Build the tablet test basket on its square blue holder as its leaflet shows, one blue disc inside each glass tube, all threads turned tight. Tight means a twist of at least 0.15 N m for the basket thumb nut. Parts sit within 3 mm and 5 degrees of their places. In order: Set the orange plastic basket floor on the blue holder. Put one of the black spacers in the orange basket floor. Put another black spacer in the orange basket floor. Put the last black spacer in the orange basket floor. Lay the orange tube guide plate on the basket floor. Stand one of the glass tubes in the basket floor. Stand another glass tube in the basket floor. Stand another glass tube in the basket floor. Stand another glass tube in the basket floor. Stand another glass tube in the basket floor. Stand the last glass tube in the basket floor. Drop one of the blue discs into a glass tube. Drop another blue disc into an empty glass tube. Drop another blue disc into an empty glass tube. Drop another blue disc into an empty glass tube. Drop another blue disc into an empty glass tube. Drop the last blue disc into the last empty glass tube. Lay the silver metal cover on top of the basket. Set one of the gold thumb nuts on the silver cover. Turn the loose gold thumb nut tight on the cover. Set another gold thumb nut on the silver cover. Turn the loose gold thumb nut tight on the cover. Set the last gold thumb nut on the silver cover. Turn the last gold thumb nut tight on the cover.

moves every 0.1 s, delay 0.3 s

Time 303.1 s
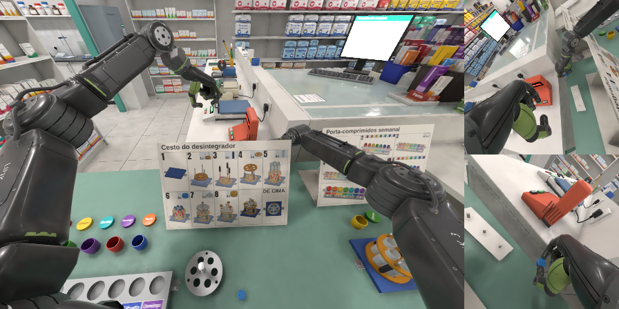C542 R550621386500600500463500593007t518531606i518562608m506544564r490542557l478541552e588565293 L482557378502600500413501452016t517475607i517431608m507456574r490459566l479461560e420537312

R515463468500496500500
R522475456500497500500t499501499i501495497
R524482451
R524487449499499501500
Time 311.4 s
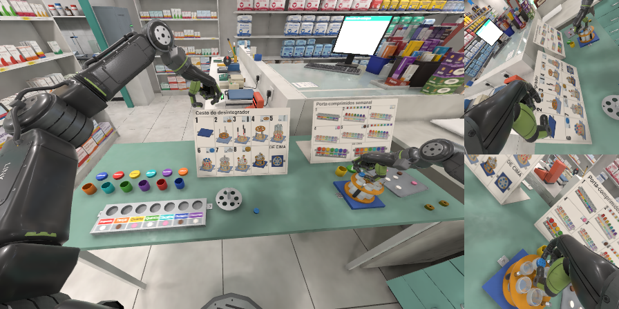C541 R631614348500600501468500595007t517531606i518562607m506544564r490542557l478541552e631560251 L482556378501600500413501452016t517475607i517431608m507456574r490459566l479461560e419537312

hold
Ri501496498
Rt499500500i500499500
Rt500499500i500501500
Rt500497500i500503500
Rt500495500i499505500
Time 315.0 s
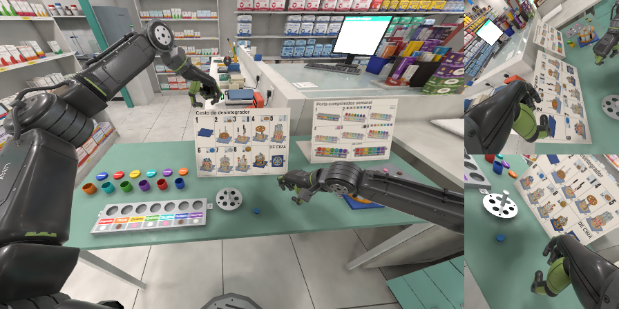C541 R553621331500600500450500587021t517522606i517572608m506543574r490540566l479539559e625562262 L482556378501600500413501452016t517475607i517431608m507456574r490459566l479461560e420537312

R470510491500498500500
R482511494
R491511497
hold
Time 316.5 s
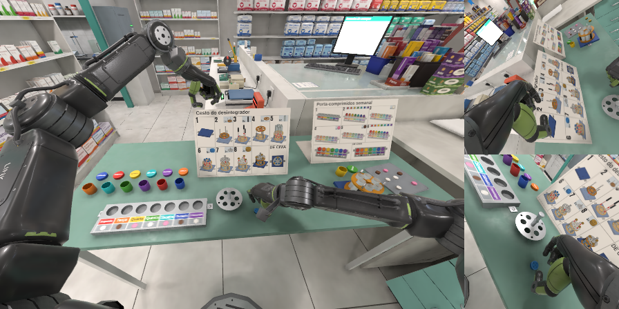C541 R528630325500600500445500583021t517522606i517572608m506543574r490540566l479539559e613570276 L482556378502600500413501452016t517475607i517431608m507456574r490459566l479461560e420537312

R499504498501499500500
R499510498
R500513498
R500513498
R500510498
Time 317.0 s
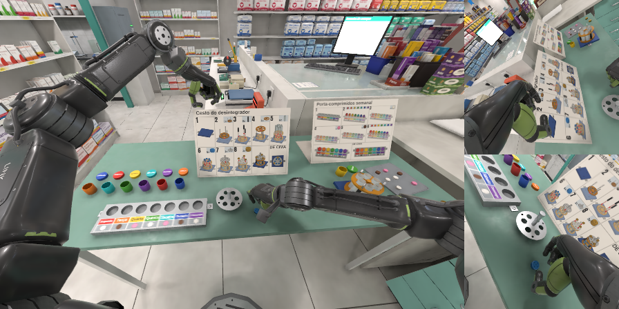C541 R528632324500600501444500583021t517522606i517572608m506543574r490540566l479539559e613571276 L482556378502600500413501452016t517475607i517431608m507456574r490459566l479461560e420537312

R500507499
hold
hold
hold
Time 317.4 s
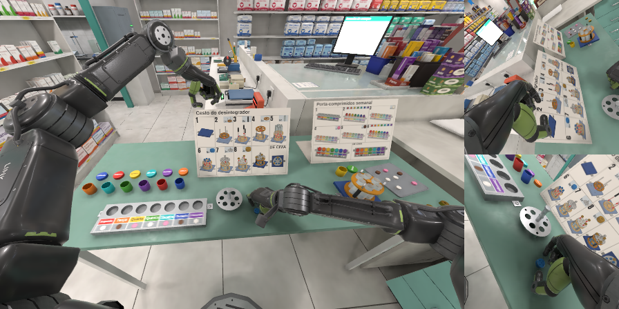C541 R528637324501600501444500583021t517522606i517572608m506543574r490540566l479539559e612574275 L482556378502600500413501452016t517475607i517431608m507456574r490459566l479461560e420537312

Rt500512500i501488500
Rt499502500i500498499m500500499r500500499
Rt500503500i500497500m500501500r500500499
Rt500502500i500499500r500500499
Rt500499499i501495499m500500499r500500499l500500499
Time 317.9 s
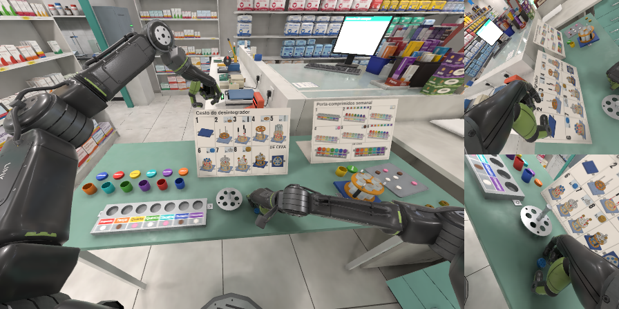C541 R528637324500600501444499583018t517524606i517570608m506543574r490540566l479539559e612575275 L482556378502600500413501452016t517475607i517431608m507456574r490459566l479461560e420537312

Rt500501500i500496500m500499500r500500501l500500501
Rt501503500i501496500r500500501l500500501
Ri500497501m500500501
Rt500504500
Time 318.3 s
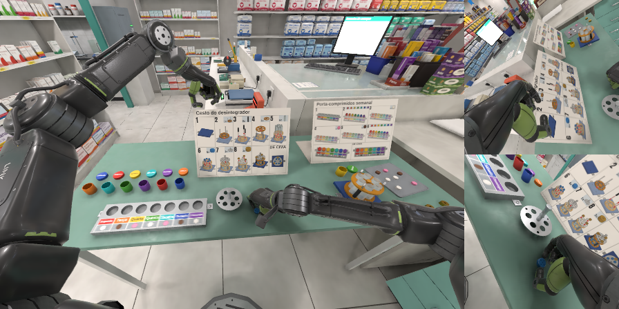C541 R528637324500600501444499583011t517529606i518565608m506544574r490540565l479539559e612575275 L482556378502600500413501452016t517475607i517431608m507456574r490459566l479461560e420537312

Rt500500499i500498499m500501500r500500499l500500499
Rt500502498i501496497m500500497r500500497l500500497
Rl501500497
Rt501504499i501496499m500500497r500500497
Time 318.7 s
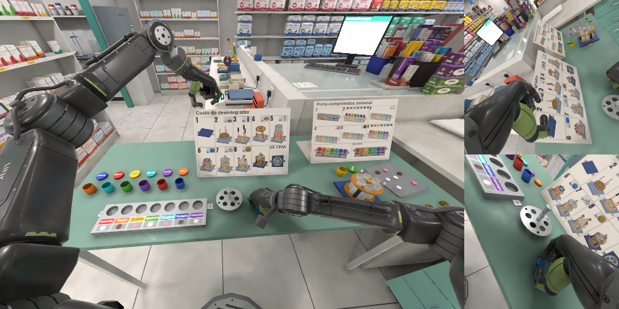C541 R528637324500600501444499583008t517530607i518562609m507543574r490540566l479539560e612575275 L482556378502600500413501452016t517475607i517431608m507456574r490459566l479461560e420537312

Rt500503499m500500497r500500497l501501497
Rm500500497
Rm500500497r500500497l500500498
Ri501495498m500500497r500500497l500500498
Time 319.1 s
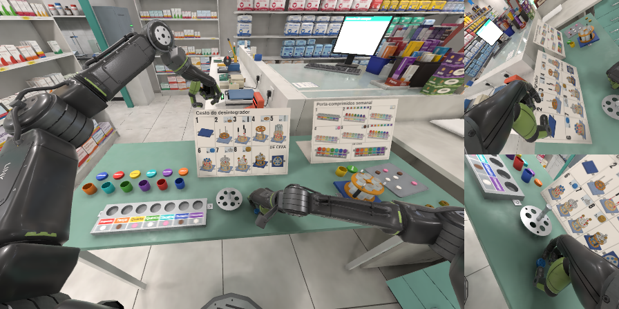C541 R528637324501600501444499583007t518530606i518562607m507543571r490540563l479539557e612575275 L482556378502600500413501452016t517475607i517431608m507456574r490459566l479461560e420537312

hold
Ri500495498m500500497r500501498l500501498
R501495499
R503489499e504491500
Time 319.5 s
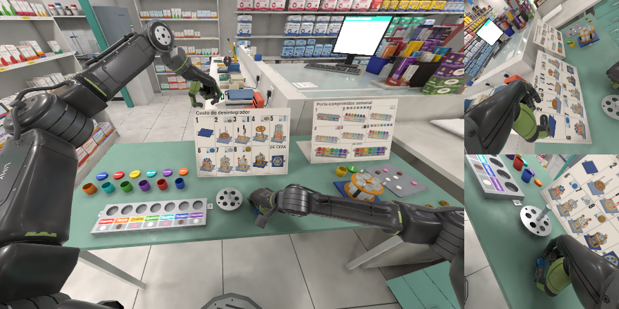C541 R528637324500600501444499583007t518531606i518562608m507544567r490540560l479540554e612575275 L482556378502600500413501452016t517475607i517431608m507456574r490459566l479461560e420537312

R512482500500499500500m500501499r500502499e510483496
R526477501500498500500e518479487
R539477503500497500500e525476478
R547481504500497501500
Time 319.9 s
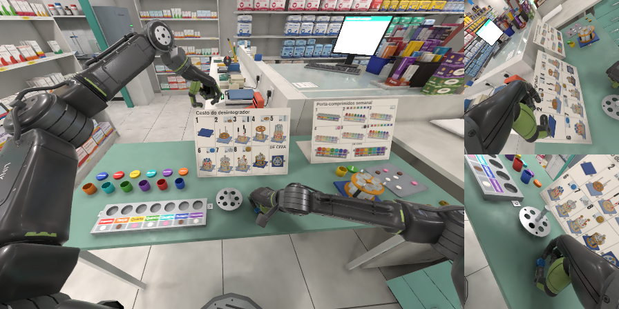C541 R529635325500600501444499583007t518531606i518562608m507544565r490541558l479541552e613573275 L482556378502600500413501452016t517475607i517431608m507456574r490459566l479461560e420537312

R550485504500497501500
R551485505500497500500
R550484505500496500500
R549483505500496500500
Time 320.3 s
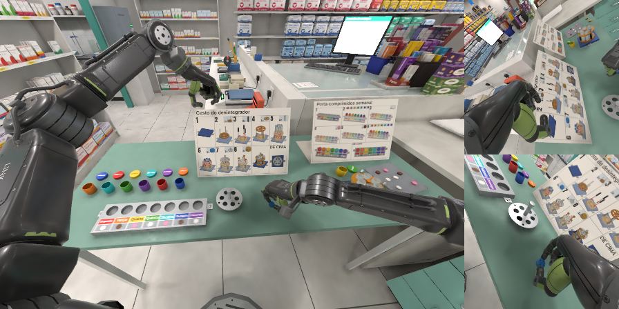C541 R544627326500600501441499581007t518531607i518562608m507544564r490542557l479541552e622564266 L482556378502600500413501452016t517475607i517431608m507456574r490459566l479461560e420537312

R549483505499497499500
R550483505499497499500
R549485504500496500500
R550485504500496500500
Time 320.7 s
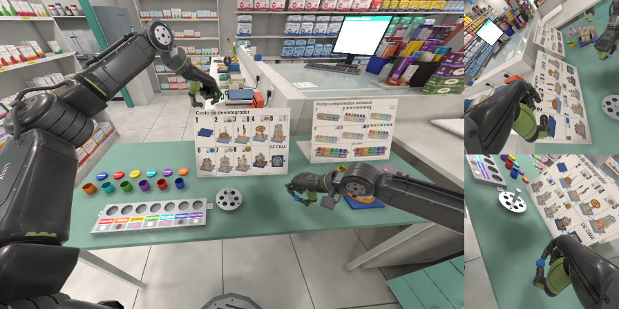C541 R565620328500600501437499578007t518531607i518562608m507545564r490542557l479541552e630558253 L482556378502600500413501452016t517475607i517431608m507456574r490459566l479461560e420537312

R549485504500496500500e504495490
R550484505500497500500
R550484505500497499500
R549485504500496499500
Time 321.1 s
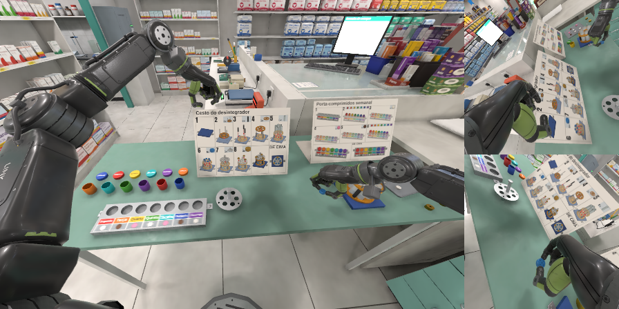C541 R587614330500600501433499574007t518531607i518562608m507545564r490542557l479541552e634557244 L482556378502600500413501452016t517475607i517431608m507456574r490459566l479461560e420537312

R550488505500496499500
R550492506500496500500
R549498507500497500500
R545503508500497499500e491501525
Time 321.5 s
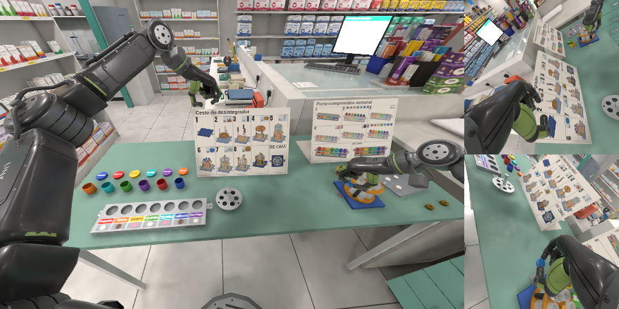C541 R609607333500600501430499571007t518531607i518562608m507545564r490542557l479541552e634556242 L482556378501600500413501452016t517475607i517431608m507456574r490459566l479461560e420537312

R537508506e490501525
R528512505500498499500
R518513503
R508510501
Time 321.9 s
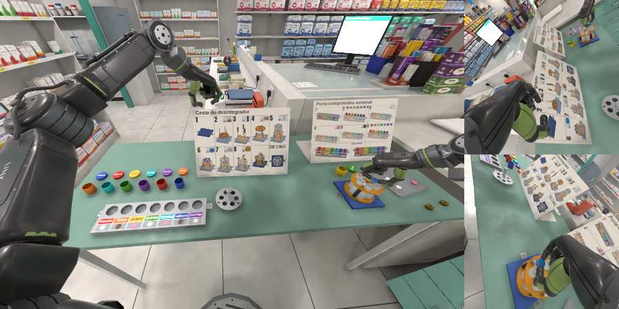C541 R630606336499600501426499567007t518531607i518562608m507545564r490542557l479541552e632557249 L482556378501600500412501452016t517475607i517431608m507456574r490459566l479461560e419537312

R502504499
R500502498
hold
hold
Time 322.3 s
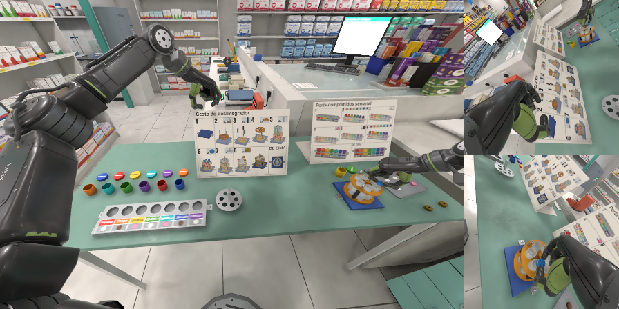C541 R639613337499600501425499566007t518531607i518562608m507545564r490542557l479541552e628560256 L482558378501600500413501452016t517475607i517431608m507456574r490459566l479461560e419537312

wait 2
R498498499
R497498499
R497498498
hold
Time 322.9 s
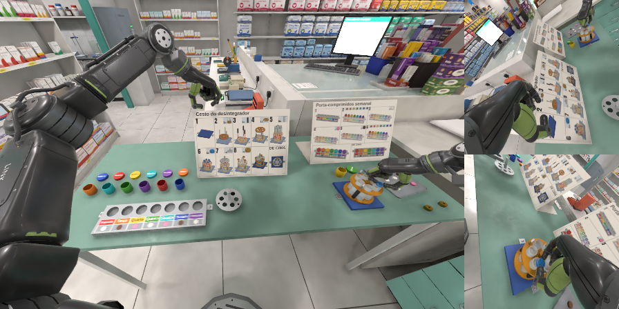C541 R639614337500600501425499566007t518531607i518562608m507545564r490542557l479541552e628561256 L482558378501600500413501452016t517475607i517431608m507456574r490459566l479461560e419537312

hold
hold
R498499499
R497500498
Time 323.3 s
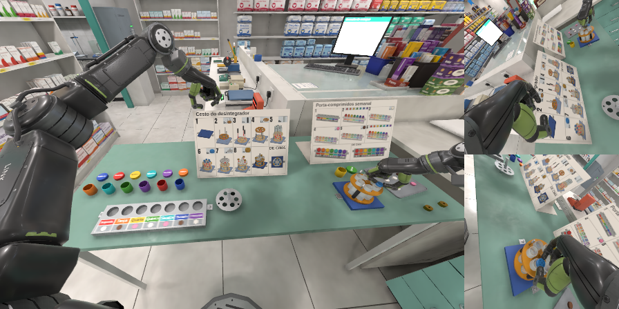C541 R639614337500600501425499566007t518531607i518562608m507545564r490542557l479541552e629561256 L482558378501600500413501452016t517475607i517431608m507456574r490459566l479461560e419537312

R497501498
R498502498
R499502499
hold
Rt499502499i501495497
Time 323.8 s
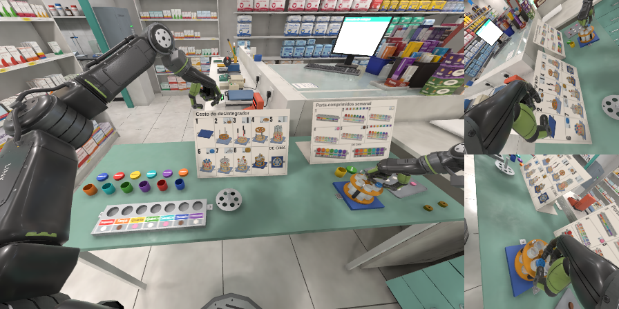C541 R639614337500600501425499566007t518531607i518562608m507545564r490542557l479541552e629561255 L482558378501600500413501452016t517475607i517431608m507456574r490459566l479461560e419537312

hold
hold
Rt500501499i501497499
Rt501500500i500500501
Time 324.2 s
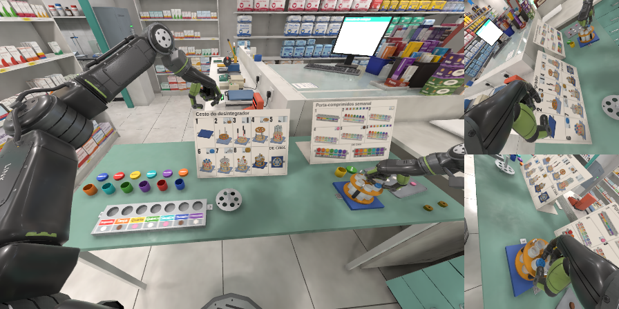C541 R639615337500600501425499566007t518531607i518562608m507545564r490542557l479541552e629561255 L482558378501600500413501452016t517475607i517431608m507456574r490459566l479461560e419537312

Rt501498500i500502500
Rt500495500i499505500
Rt499493501i499507499m500499503r500500502l500500502
Rt499496500i499505500m500499506l501498503
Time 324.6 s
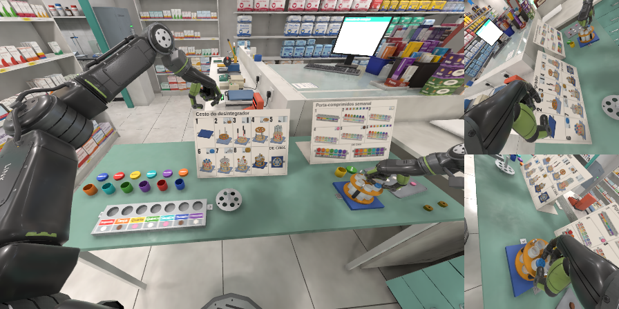C541 R639615337500600501425499566007t517531607i518561608m507545564r490542557l479541552e629561255 L482558378501600500413501452016t517475607i517431608m507456574r490459566l479461560e419537312

Rm500499507r500497504l500499505
Rm500500506r500497504l500499504
Rm500500504r500498504l500500503
hold
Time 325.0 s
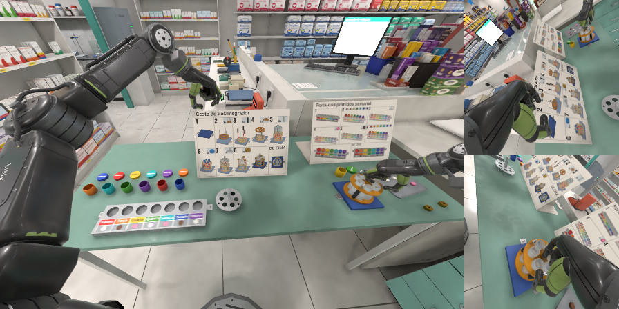C541 R639615337500600501425499566016t517525607i517568608m507544567r490542559l479540554e629561255 L482558378501600500413501452016t517475607i517431608m507456574r490459566l479461560e419537312

Rm500500502r500500502l500500502
Rr500500502
hold
R499495499r500501501
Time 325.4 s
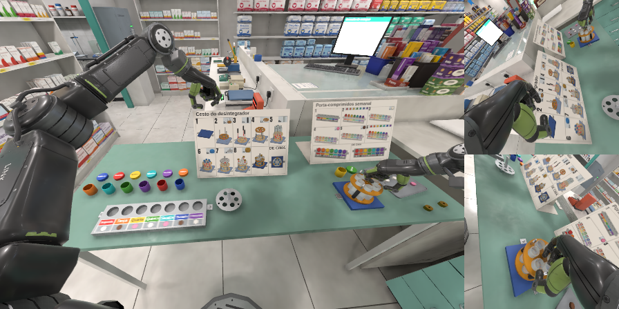C541 R639615337500600501425499566016t517525607i517568608m507543574r491539564l478539559e629561255 L482558378501600500413501452016t517475607i517431608m507456574r490459566l479461560e419537312

R499489500500502500500
R502484502500506500500
R506482506500511500500
R509483509500515500500
R510483511500517500500
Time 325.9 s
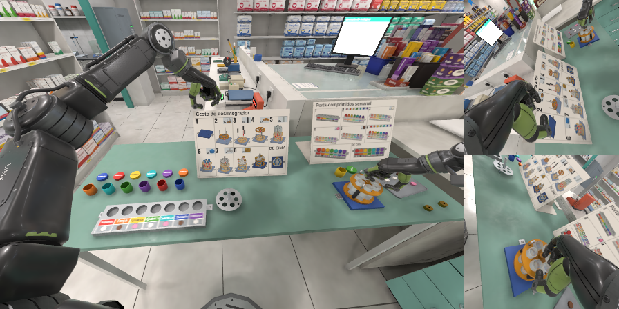C541 R639613337500600501426499568016t517525607i517568608m507543574r491540566l478539560e629561255 L482558378501600500413501452016t517475607i517431608m507456574r490459566l479461560e419537312

R510484511500518500500
R510483511500518499500
R510483511500518499500
R510483511500518500500
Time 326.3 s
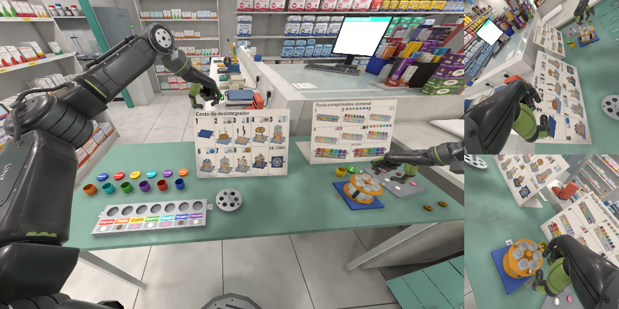C541 R643606342499600500443499582016t517525607i517568608m507543574r491540566l478539560e629558255 L482558378501600500413501452016t517475607i517431608m507456574r490459566l479461560e419537312

R510484511500518500500
R510484511501518499500
R510484511501517499500e495489506
R510484510500517500500
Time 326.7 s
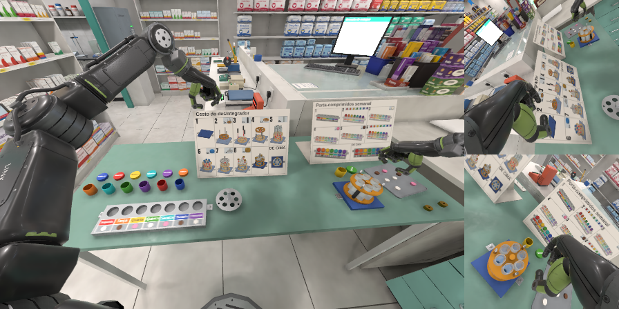C541 R648599347499600500468500595016t517525607i517568608m507543574r491540566l478539560e629555256 L482558378501600500413501452016t517475607i517431608m507456574r490459566l479461560e419537312

R509484510500517500500
R509485510500517499500
R508486509500515499500
R506488508500513499500
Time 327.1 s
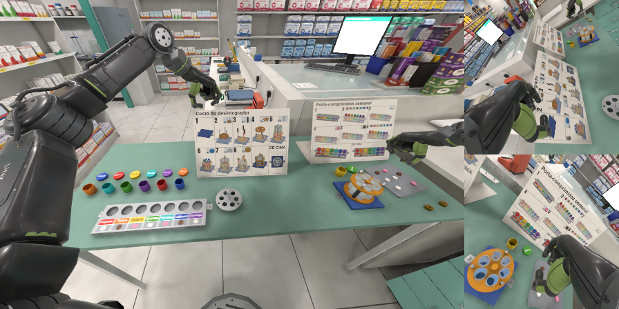C541 R653593352499600500493499600016t517525607i517568608m507543574r491540566l478539560e627550259 L482557378501600500413501452016t517475607i517431608m507456574r490459566l479461560e419537312

R505491505500510500500
R503493503500507500500
R501495501500504499500
hold
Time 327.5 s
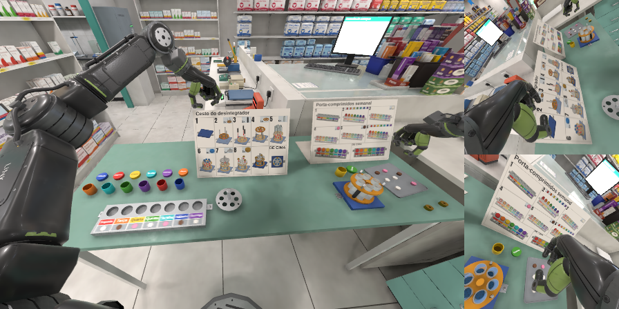C541 R657588356500600500515500599016t517525607i517568608m507543574r491540566l478539560e624547263 L482557378501600500413501452016t517475607i517431608m507456574r490459566l479461560e419537312

hold
hold
hold
hold
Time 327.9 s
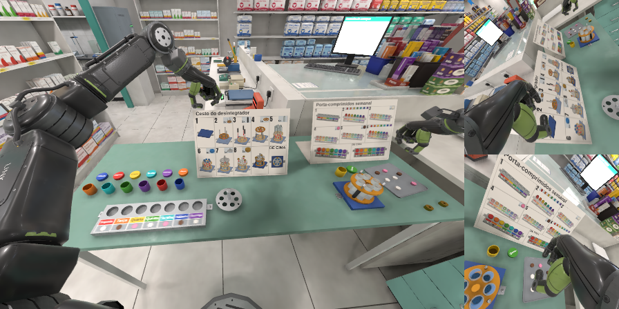C541 R658586357500600500520500598016t517525607i517568608m507543574r491540566l478539560e623546265 L482557378501600500413501452016t517475607i517431608m507456574r490459566l479461560e419537312

R498499498
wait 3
Rt501500501i500501502
Rt501495508i498509510
Rt501482516i498522516
Rt499470515i498529513
Rt500471508i500523506
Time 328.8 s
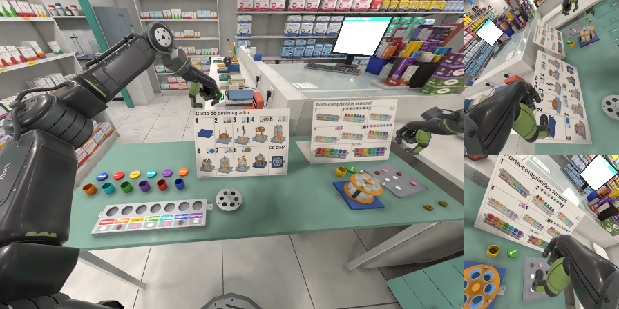C541 R658587357500600500520500598016t517525607i517569608m507543574r491540566l478539560e623546264 L482557378501600500413501452016t517475607i517431608m507456574r490459566l479461560e419537312

Rt498481501
Rt498492499i501506499
Rt498497499
hold
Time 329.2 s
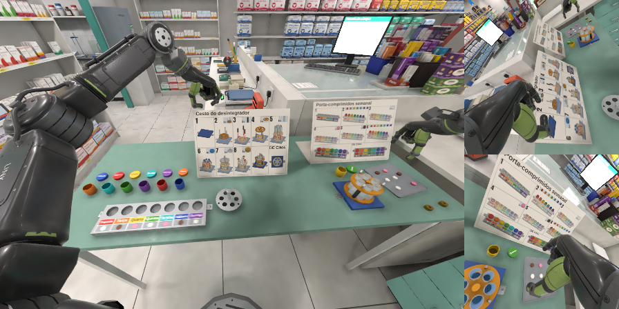C541 R658587357500600500520500598060t517497624i514599625m507543574r491540566l478539560e623546264 L482557378501600500413501452016t517475607i517431608m507456574r490459566l479461560e419537312

Rt500501501i500498501
R494493498t500513501i500489501
R487486497500499500500t500516501i500489501
R474486495500497500500t500513501i500487500
R460493493500496500500i500488500e511495482
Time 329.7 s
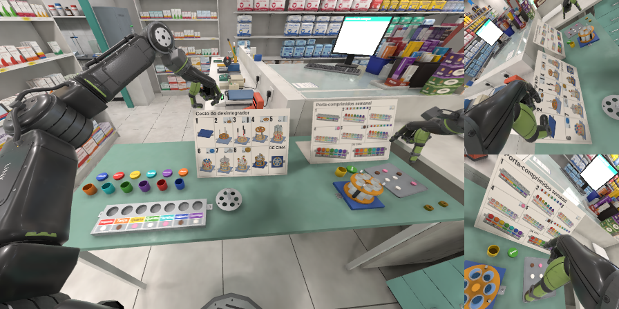C541 R658586357500600500520500598070t515489623i515603624m507543574r491540566l478539560e623546264 L482557378501600500413501452016t517475607i517431608m507456574r490459566l479461560e419537312

R451501491500495500500i500487500e511496480
R447506492500495500500t500501498i500487500e507497484
R446510492500495501500t500507499i500488500
R445509492500495501500t500510500i500495500
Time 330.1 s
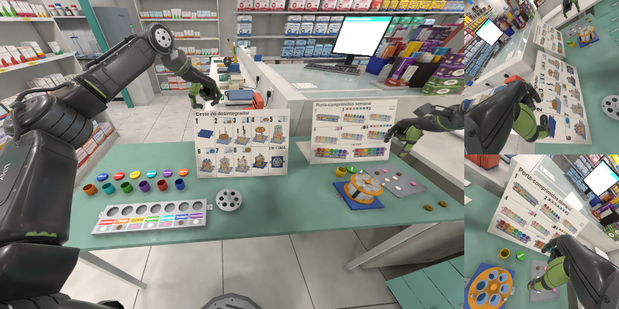C541 R645583355501600500515499599045t515505626i515586625m507543574r491540566l478539560e627544258 L482558378501600500413501452016t517475607i517431608m507456574r490459566l479461560e419538312

R446508491500495501500t500511500i500495500
R446507491500495500500t500511500
R446507492500495500500t500505500i499500500e497496506
R445507492500494500500t500502499i500494499m500500499l501500499
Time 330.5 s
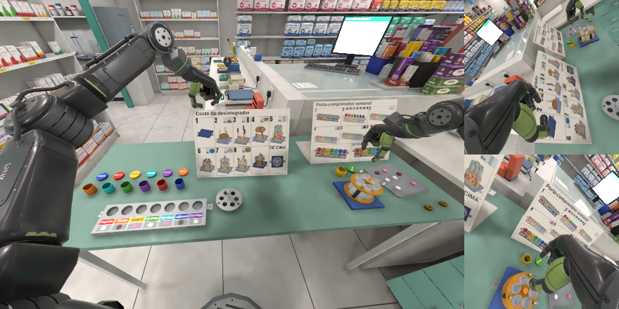C541 R623587352500600501508499600032t515512625i515574625m507543574r491540566l478539560e630543252 L482557378501600500412501452016t517475607i517431608m507456574r490459566l479461560e419537312

R446506492500494501500t500504500i500499500m499500500l501500500
R446507491499495501500t500504499i501496499m500500499l500500499
R448507491500495500500t500501500i500502500l500499500
R448508492500495500500t500501500i500499500m500501500l500499500e488496520
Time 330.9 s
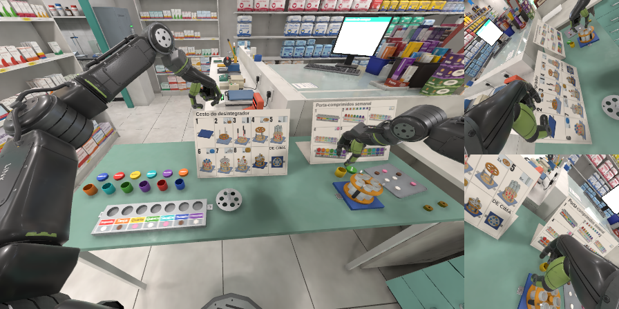C541 R600591349501600501500499600023t515519624i515570625m507543574r491540566l479539559e629542253 L482557378501600500413501452016t517475607i517431608m507456574r490459566l479461560e419537312

R447509492500495500500t500505500i500495500m500500498r499500498l500500499e486495522
R447508492500495500500t500506499i500494499m500500497r500500497l501500497e485497523
R447509491500495500500t499500500i499503500m500500501r500500501l500501501e483501525
R447509491500495501500r500500502e480501526
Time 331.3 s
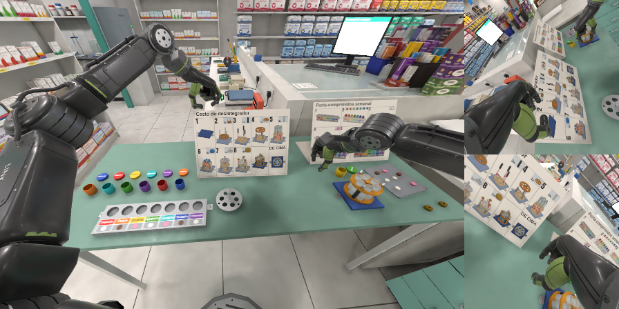C541 R577595346500600501493499600020t515522624i516569625m506544573r491540566l479538559e626542259 L482558378501600500413501452016t517475607i517431608m507456574r490459566l479461560e419537312

R448510491500495501500l500500502e477501527
R448509492500495500500e476501527
R448509492500495500500t500499500e472502528
R447509491500494500500e469504528
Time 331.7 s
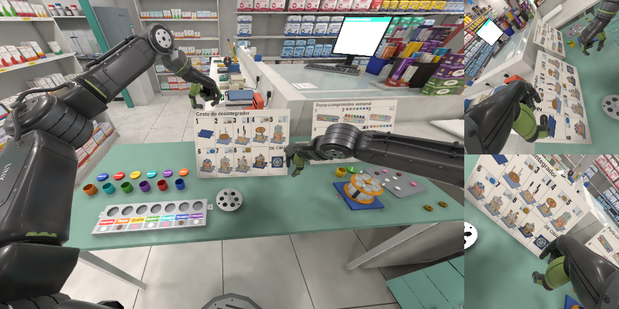C541 R554599343500600501485499599018t515524624i515570625m506544574r490540566l479539560e619541269 L482558378501600500413501452016t517475607i517431608m507456574r490459566l479461560e419537312

R448508491500495500500e468504526
R447507491500495500500e465502525
R450508492500495500500
R453508493500495501500
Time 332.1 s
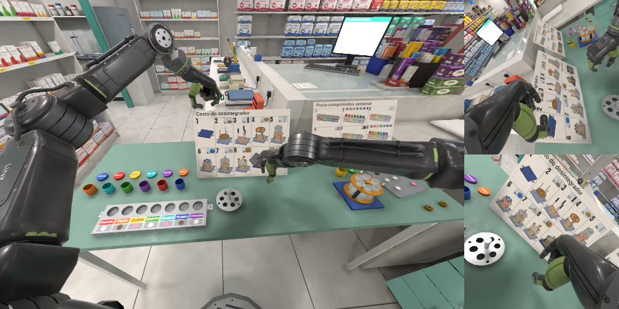C541 R531604340500600500477500597020t515523624i515571625m506544574r490540566l479539560e607542281 L482558378502600500413501452016t517475607i517431608m507456574r490459566l479461560e419537312

R459509493501496501500
R467512494501497500500
R479512495500498500500
R490511497e490505504
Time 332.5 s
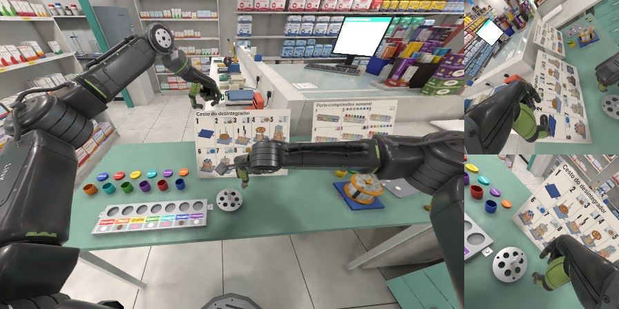C541 R510608337500600500470500596020t515523624i515571625m506544574r490540566l479539560e592544291 L482558378502600500413501452016t517475607i517431608m507456574r490459566l479461560e420537312

R496507498
hold
hold
hold
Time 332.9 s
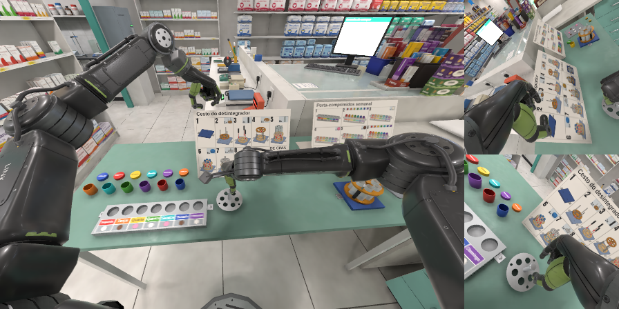C541 R502613336500600500468500595020t515523624i515571625m506544574r490540566l479539560e584547295 L482557378502600500413501452016t517475607i517431608m507456574r490459566l479461560e420537312

R501499499
hold
R503499499
R504499500
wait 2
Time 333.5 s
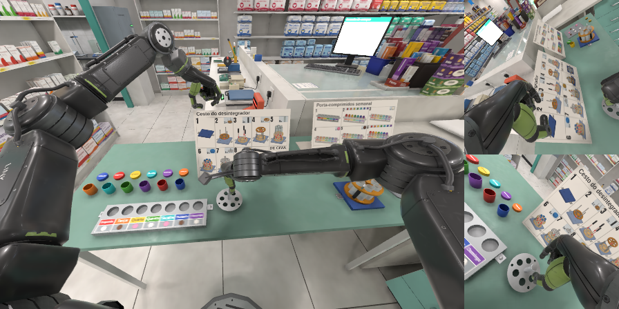C541 R502613336500600500468500595020t515523624i515571625m506544574r490540566l479539560e583547295 L482557378502600500413501452016t517475607i517431608m507456574r490459566l479461560e420537312

hold
R500501497501499500500
R499505497
R500512497
R500517498
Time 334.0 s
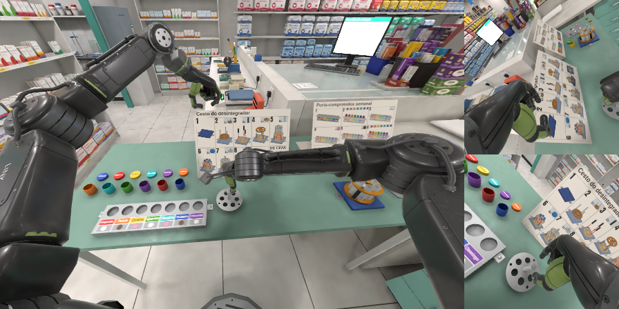C541 R502613336500600500468500595020t515523624i515571625m506544574r490540566l479539560e583547295 L482557378502600500413501452016t517475607i517431608m507456574r490459566l479461560e420537312

R501519498
R501518499
R501514499
R501509498
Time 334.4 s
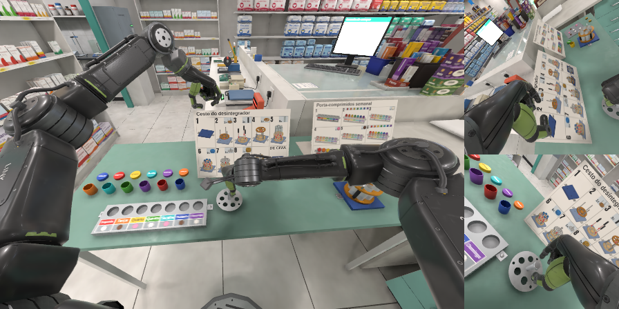C541 R502618336501600501467499595020t515523624i515571625m506544574r490540566l479539560e583551295 L482557378502600500413501452016t517475607i517431608m507456574r490459566l479461560e420537312

R501503499
hold
hold
Rt500504500i500496500
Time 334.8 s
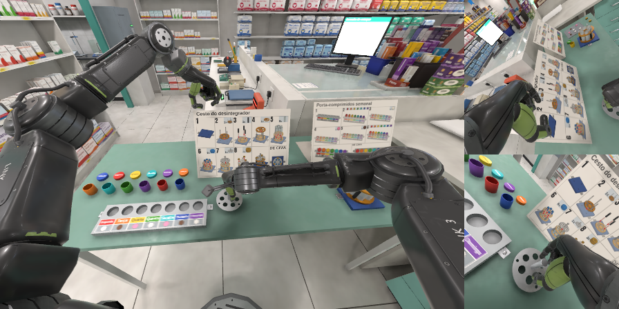C541 R502625336500600501467499595020t515523624i515571625m506544574r490540566l479539560e583555296 L482557378502600500413501452016t517475607i517431608m507456574r490459566l479461560e420537312

hold
Rt500504500
Rt500503500i500496500
Rt500503500
Rt500503500i500496500
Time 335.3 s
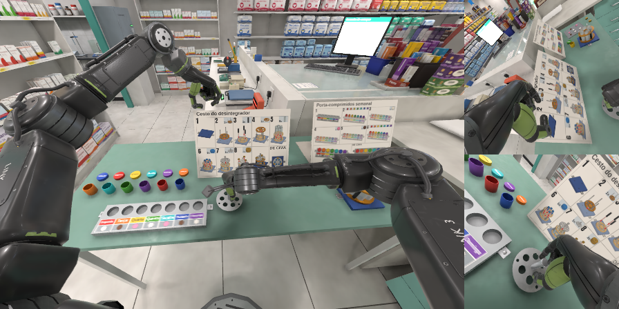C541 R502625336500600501467499595016t515525624i515568625m506544574r490540566l479539560e583555296 L482557378502600500413501452016t517475607i517431608m507456574r490459566l479461560e420537312

Rt500503500i500496500
Rt500503500i500496500
Rt500503500i500496500
Rt500498500i500496500
